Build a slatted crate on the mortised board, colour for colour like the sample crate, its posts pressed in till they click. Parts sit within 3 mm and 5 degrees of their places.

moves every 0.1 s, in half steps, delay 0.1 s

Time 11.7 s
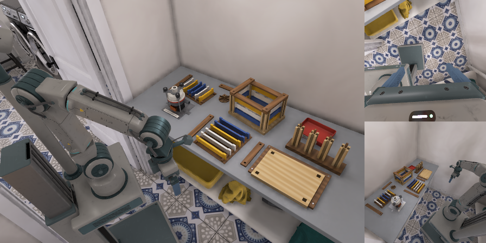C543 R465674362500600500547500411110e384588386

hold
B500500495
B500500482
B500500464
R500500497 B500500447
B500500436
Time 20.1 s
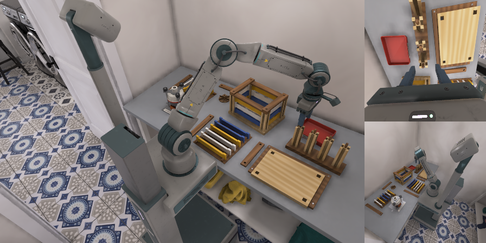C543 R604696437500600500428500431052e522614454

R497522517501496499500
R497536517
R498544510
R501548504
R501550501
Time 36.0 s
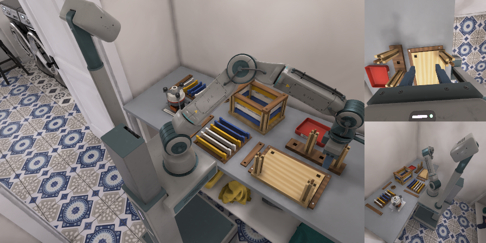C543 R609696385500600500431500428052e536617430

R583500567e544556508
R582500566501502499500e542558501
R581502564
R575506561501502499500
R554514545
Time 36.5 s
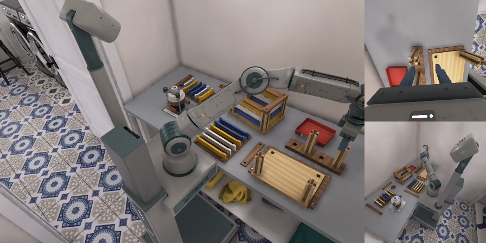C543 R631696402500600500430500429052e547632431

R531520523
R511514509
R504504502500500500500
hold
R500500500
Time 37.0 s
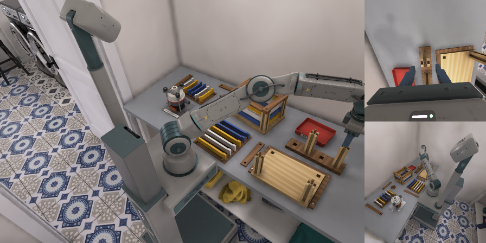C543 R637699407500600500429500429052e552641429

R500502500
R500512500
R500528500
R500554500500502500500
R501574501
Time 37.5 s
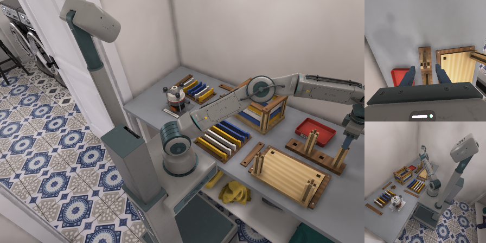C543 R637703407500600500429500429052e552641429

R501584499
R501578499
R500558500
R501536501
R500516500
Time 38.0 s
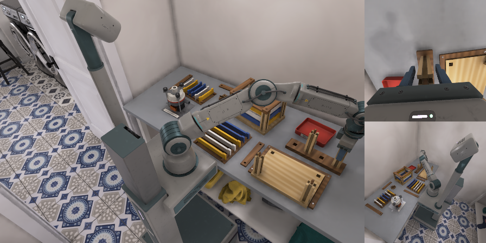C543 R637721407500600500429500430052e554647431

hold
hold
R499500501500500500460
R500500500500500500460
R500500500500500500460
R500498500500500500471
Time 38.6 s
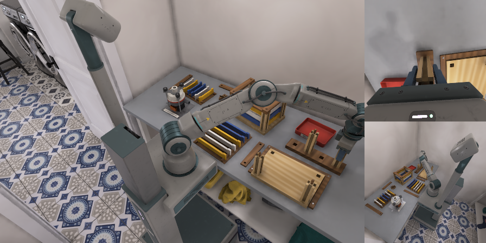C543 R637723407500600500429500430029e554648432

hold
hold
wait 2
R500482500
R494462497e491484505
R466452482500498500500
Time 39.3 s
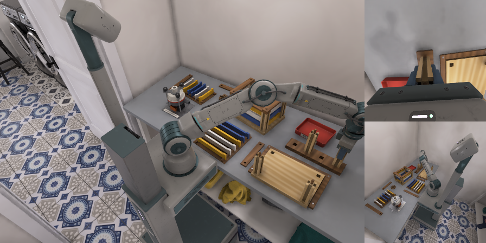C543 R637720407500600500429500430029e554647431

R436458467500496500500
R412470457500496500500
R406486454500494500500
R425496461
R447498473500496503500
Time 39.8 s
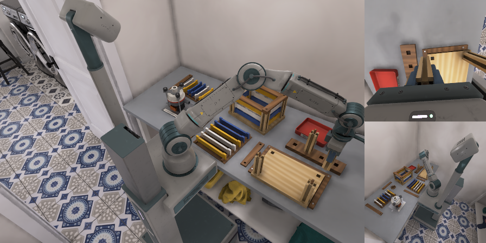C543 R619713398501600500431501427029e544630435

R473500487
hold
R500500500
hold
R500502500
R500510500
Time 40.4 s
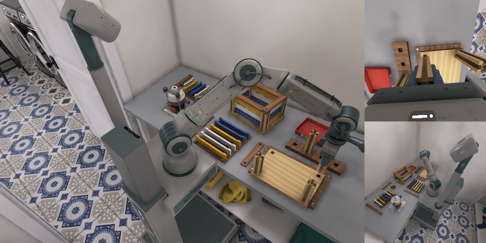C543 R614713395499600500432500427029e541626435

R501520499499500499500
R503526500e507512507
R501530501e508514509
R500528500e507512504
R500528500501500499500e507510502
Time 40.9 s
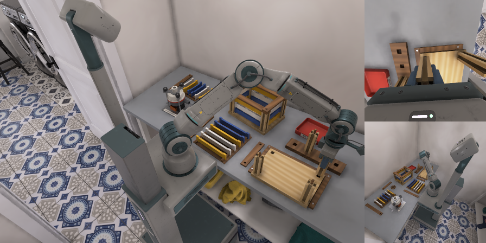C543 R614718395500600499432500427029e543628436

R500526500
R500526500
R500522500
R500522500
R500522500
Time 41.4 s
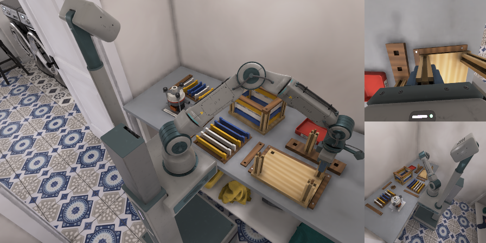C543 R614723395501600500432500427029e544630436

hold
hold
hold
R500508500
R500498500
R500496500
